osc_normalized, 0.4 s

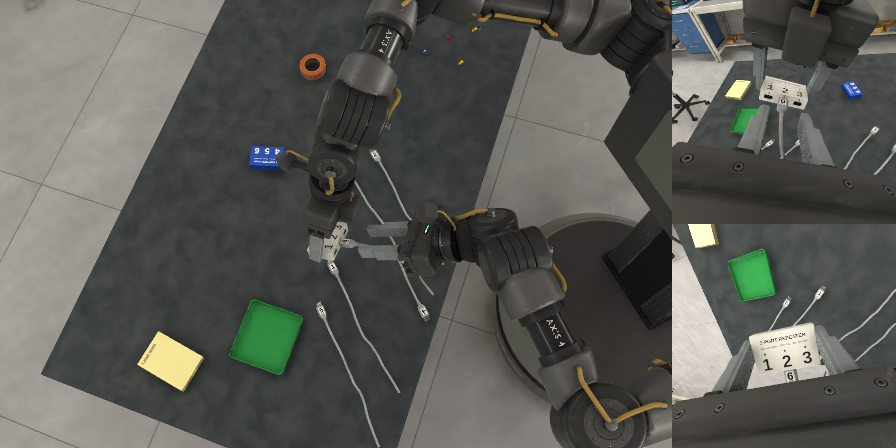R 651 -219 239, 28 19 -94, -66 -67 -33, 69. L 587 -169 261, 74 -52 -42, -66 -68 -33, 35. Camera 715 186 1343, -8 -35 -93, -90 42 -8

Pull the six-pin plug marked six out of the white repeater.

[0.000, 0.000, 0.000, 0.000, 0.000, 0.000, -0.07, 0.087, -0.050, -0.047, 0.002, 0.000, -0.032, 0.52]
